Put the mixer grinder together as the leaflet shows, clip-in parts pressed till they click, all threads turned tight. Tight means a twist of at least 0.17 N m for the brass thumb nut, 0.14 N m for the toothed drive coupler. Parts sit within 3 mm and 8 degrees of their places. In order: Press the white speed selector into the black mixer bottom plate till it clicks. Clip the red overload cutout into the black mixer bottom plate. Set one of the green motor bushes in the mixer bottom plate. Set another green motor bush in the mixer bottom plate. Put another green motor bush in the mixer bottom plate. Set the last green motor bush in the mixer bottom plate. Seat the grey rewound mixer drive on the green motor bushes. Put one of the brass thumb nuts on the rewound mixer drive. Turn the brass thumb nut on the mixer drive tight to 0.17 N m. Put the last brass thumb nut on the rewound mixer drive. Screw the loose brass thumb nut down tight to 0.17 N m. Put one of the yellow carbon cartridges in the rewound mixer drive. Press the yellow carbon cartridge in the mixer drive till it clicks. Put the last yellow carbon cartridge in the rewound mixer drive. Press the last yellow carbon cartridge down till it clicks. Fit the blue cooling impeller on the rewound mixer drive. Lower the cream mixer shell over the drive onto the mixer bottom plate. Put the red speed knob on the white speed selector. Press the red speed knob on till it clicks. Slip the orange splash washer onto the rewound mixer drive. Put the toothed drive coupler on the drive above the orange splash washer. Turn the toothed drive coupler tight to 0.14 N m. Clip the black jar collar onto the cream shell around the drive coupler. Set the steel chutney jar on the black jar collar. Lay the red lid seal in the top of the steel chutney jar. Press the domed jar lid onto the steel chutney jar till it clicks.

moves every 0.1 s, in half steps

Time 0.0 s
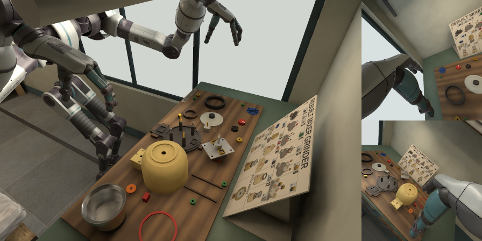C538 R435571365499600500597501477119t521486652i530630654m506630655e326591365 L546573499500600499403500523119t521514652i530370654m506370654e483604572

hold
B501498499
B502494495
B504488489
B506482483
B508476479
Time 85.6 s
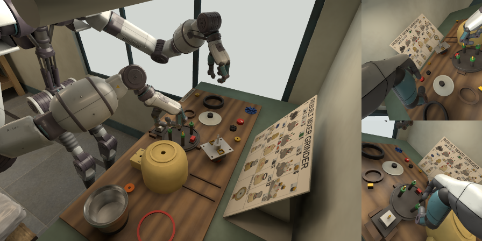C538 R486629405499600499599501487013t524535633i526582635m509554592e368594340 L538605461500600500449500586013t524465633i526418636m509445592e465608560

hold
R500502500
hold
L500500500
Rt500497505i500505507m500500506
Rt500484515i501520517m498507527
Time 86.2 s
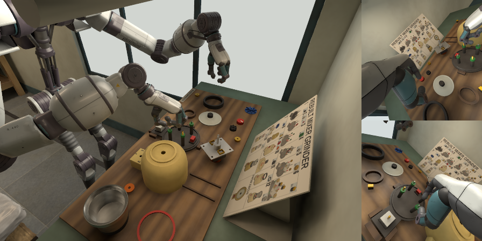C538 R486628405499600499599501487017t524533636i525586640m508554597e368594340 L538605461500600500449500586013t524465633i526418636m509445592e465608560

Rt500470519i503536518m498535552
Rt501462513i507535510m501565552
Rt499469504i503524500m503562532
Rt497482500i505510499m501543509
Rt497491499i503505499m500531500
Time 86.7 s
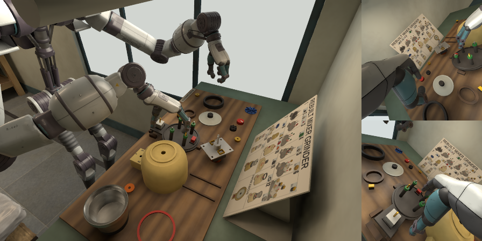C538 R485628405499600499599501487116t522489652i532629654m510621655e368594340 L538605462500600500449500586013t524465633i526418636m509445592e465608560

Rm499522498
Rm498516498
R500494500t500507501i500498500m500498500
R499472502t500510502i500497500m500487501
R505452498500502500500m500483501
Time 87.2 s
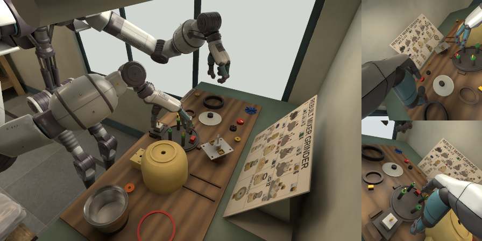C538 R486625405499600499599501487111t522494653i533620657m509630654e369593340 L538605461500600500449500586013t524465633i526418636m509445592e465608560

R529438489500514500500m500487501
R554440477500530500500i501504498m500495500e557472516
R581450465500546500500i501505498m500497500e579474531
R598468461500556500500i501509498m500499500e591480546
R601488458500564500500t500504500i500507498m500498500e595488560
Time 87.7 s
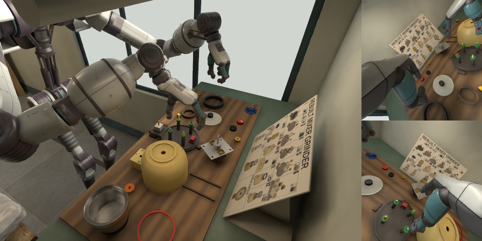C538 R503614397498600500589502455104t522496654i534621656m509620654e384587346 L538606461500600500449500586013t524465633i526418636m509445592e465608560

R601496458498568499500t500501500i500507498e595488567
R601508455497568498500i500501499e594488573
R600522457497564498500t500498500i500501499e590488578
R588536462497554498500i500501499
R569542470497540498500i501504498
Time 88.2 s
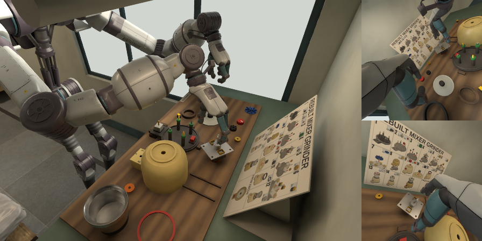C538 R526618387498600501554502416102t521497654i533618657m509619654e406584364 L538605461500600500449500586013t524465633i526418636m509445592e465607560

R543546480497526498500i501505498
R523538488497516498500i501509498
R507524495t500504500i500507498m500497500
R501512498t500508501i500504499m500495500
Rt500499500i500504499m500501500
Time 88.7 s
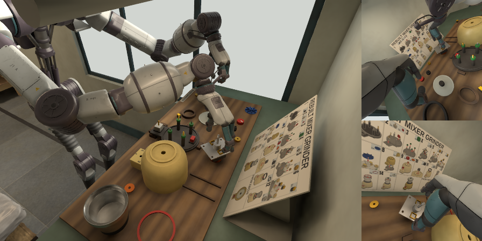C538 R531624385499600500546501411097t522502654i533622656m509616654e411585371 L538605461500600500449500586013t524465633i526418636m509445592e465608560

Ri500501498
R500502500
Ri500498499
Rt500498500
R500518500500502500500t500503500i500499501m500498500
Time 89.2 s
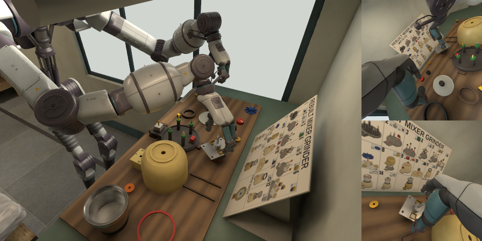C538 R531625385499600500546500411104t521496654i533622654m509619654e411586371 L538605461500600500449500586013t524465633i526418636m509445592e465608560

R502546501501502498500t500499500i500499500m500499500
R502566501t500504500i500497500m500497500e492524507
R501562498t500507501i500495500m500496500
R501546498t500510501i500495501m500496500
R498534499t500496499i500501500m500503500
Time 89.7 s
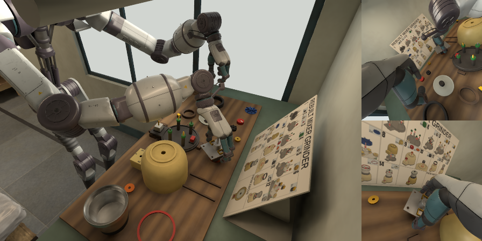C538 R531637385499600500545501411092t522504655i533617655m509615654e409590372 L538605461500600500449500586013t524465633i526418636m509445592e465608560

R499518502
hold
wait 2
Rt500503500i500499500m500498500
Rt500506500i500496500m500495500
hold
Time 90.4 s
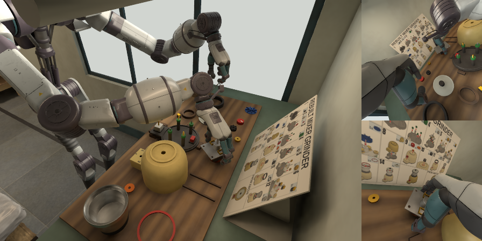C538 R531640385500600500545500411097t522500653i533618655m509617654e409592373 L538605461500600500449500586013t524465633i526418636m509445592e465608560

Rt500505500i500496500m500495500
Rt500505500i500496500m500495500
Rt500505500i500496500m500495500
Rt500505500i500496500m500495500
Rt500505500i500496500m500495500
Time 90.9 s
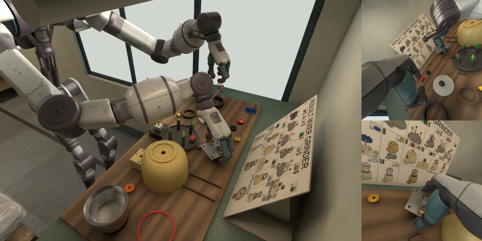C538 R531640385500600500545500411083t522507653i533611655m509609654e409592373 L538605461500600500449500586013t524465633i526418636m509445592e465608560

Rt500505500i500496500m500495500
Rt500504500i500496500m500495500
Rt500504500i500496500m500495500
Rt500504500i500496500m500495500
Rt500499500i500496500m500495500
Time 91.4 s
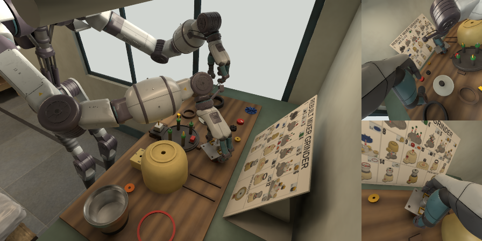C538 R531640385500600500545500411070t522513653i533605655m509602654e409592373 L538605461500600500449500586013t524465633i526418636m509445592e465608560

Ri501500500m500499500
Rt500507500i500498500m500498500
R500500500t501515499i500495500m500496499
R500496500t501520498i499492499m500493498
R500480500t501517499
R500458500t501518498i499490499m500491498
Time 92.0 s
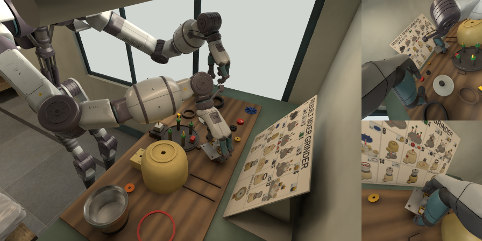C538 R531639385499600500545501411065t522516653i533604654m509599654e409592373 L539606461500600500449500586013t524465633i526418636m509445592e465608560

R494430506500494500500m500491499
R483410514500488500500e494468469
R464394528500476500500e481470455
R447394541500468500500e470476447
R431408553500458500500e458488444
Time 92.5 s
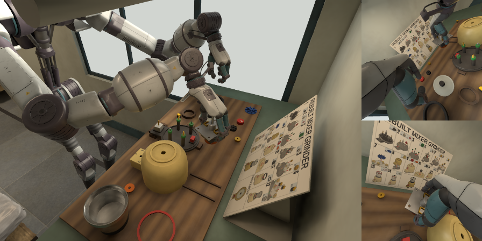C538 R523617391500600500560500420064t522516653i533603654m509598654e406586365 L539605461500600500449500586013t524465633i526418636m509445592e465608560

R420428561502454501500e452494443
R412448568502452501500e447502447
R411462569502456501500e447506455
R416484565502462501500e454512467
R428500556503472502500e460516478
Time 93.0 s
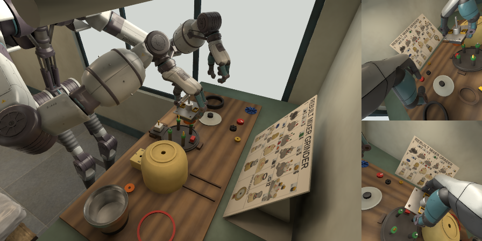C538 R502609407501600500585499447064t522516653i533603654m509598654e393587353 L538605461500600500449500586013t524465633i526418636m509445592e465608560

R451518539503482504500e470518488
R471522523501488503500e479514493
R489516512e489510496
R494504506502498501500e495504497
R499494502e499500497
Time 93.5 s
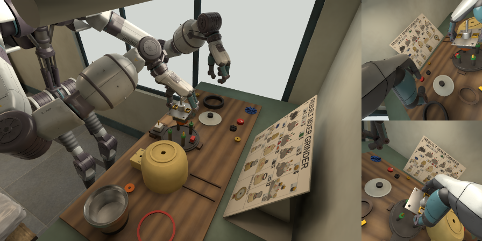C538 R497613411500600501588501453064t522516653i533603654m509598654e388591351 L539606461500600500449500586013t524465633i526418636m509445592e465608560

Re499498497
hold
hold
hold
R494502499499496502500
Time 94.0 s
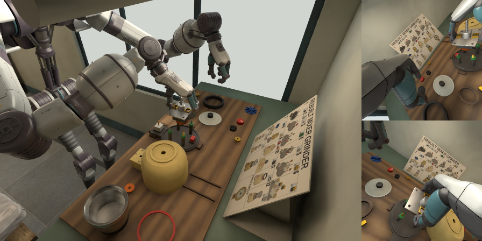C538 R497613411500600501588501453064t522516653i533603654m509598654e388591351 L539605461500600500449500586013t524465633i526418636m509445592e465608560

R489512496501492503500
R489530496
R495540497
R497548501e485518503
R499544502e487516502
